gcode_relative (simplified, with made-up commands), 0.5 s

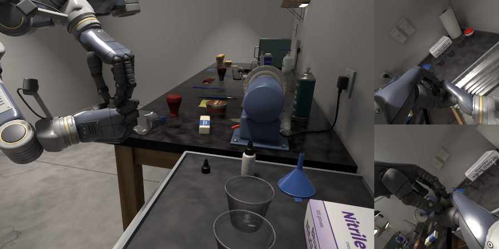R 474 128 179, 22 97 9, 97 -23 7, 0, tips 21 55 116, 20 40 74, 5 36 71, -10 33 67, -19 27 79. L 460 68 209, 3 1 -100, -99 13 -3, 15, tips 15 -32 124, 24 -62 125, 6 -61 125, -10 -40 66, -21 -39 60. Camera 754 -383 342, -27 90 -35, 96 29 0

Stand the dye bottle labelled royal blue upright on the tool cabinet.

T2 G91 G1 X0.0 Y0.0 Z0.0 A0.0 B0.0 C0.0 S10.0
T2 M100 (thumb) 0.9 0.6 -0.4
T2 M100 (index) -0.8 2.2 0.3
T2 M100 (middle) 0.1 1.0 -0.3
